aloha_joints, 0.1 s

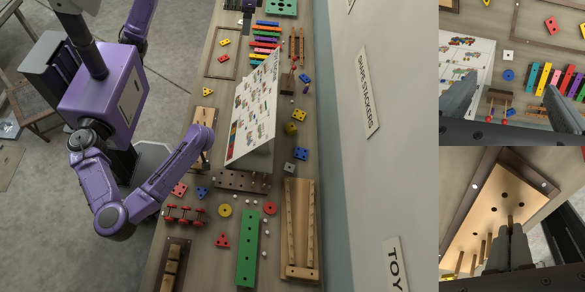R joints 97 56 92 118 -29 -107 -38, 380 -135 59, -26 26 -93, -71 -71 0, 7. L joints 159 14 6 64 24 -117 39, 530 320 303, 0 0 -100, 0 100 0, 94. Torso joints 585. Base. Camera 551 -605 950, -6 49 -87, 99 14 1
[2.773, 0.236, 0.110, 1.125, 0.423, -2.041, 0.679, 1.00, 1.685, 0.984, 1.602, 2.065, -0.500, -1.861, -0.668, 0.07, 0.585, 0.000, 0.000, 0.000]

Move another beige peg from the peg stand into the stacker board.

[2.773, 0.236, 0.109, 1.125, 0.423, -2.041, 0.679, 1.00, 1.685, 0.984, 1.602, 2.065, -0.500, -1.861, -0.668, 0.23, 0.585, 0.000, 0.000, 0.000]
